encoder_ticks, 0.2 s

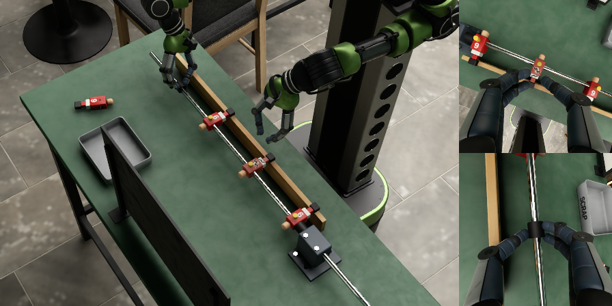R joints 8 -3 88 21 -108 -26, 441 -154 67, 32 54 -78, 91 4 41, 20, tips 0 -18 145, 12 19 147, -12 19 147. L joints 0 -32 129 33 -61 93, 380 190 179, 44 16 -88, 35 -94 0, 16, tips 0 17 145, 12 -16 146, -12 -16 146. Torso joints 821. Base. Camera 997 987 1530, -31 -48 -82, -85 53 1
2142,2013,3049,2283,817,1755,20,0,-18,145,12,19,147,-12,19,147,2048,1681,3510,2426,1354,3104,16,0,17,145,12,-16,146,-12,-16,146,821,0,0,2048

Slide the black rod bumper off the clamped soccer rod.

2260,2040,3021,2231,794,1631,6,0,-12,142,12,12,144,-12,12,145,2047,1680,3510,2425,1355,3105,16,0,17,145,12,-16,147,-12,-16,147,821,0,0,2048
